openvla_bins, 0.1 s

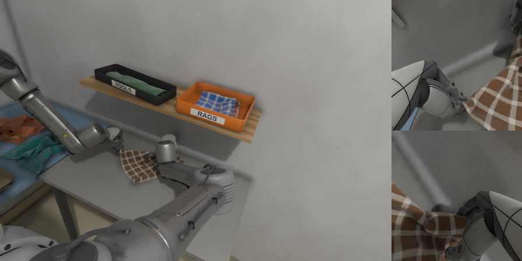R -131 98 1078, 4 53 85, -7 -84 53, 50, tips 13 18 134, 25 84 135, 6 84 136, -11 84 131. L -361 81 1038, -5 70 72, -16 70 -69, 0, tips 17 -43 135, 27 -52 135, 7 -53 137, -12 -51 132. Base. Camera 752, 13 -81 -57

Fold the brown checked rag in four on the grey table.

128 128 127 128 128 128 122 128 128 128 128 128 128 128 128 128 128 128 128 128 128 128 128 128 128 0 128 128 128 128 128 128 128 128 128 128 128 128 128 128 128
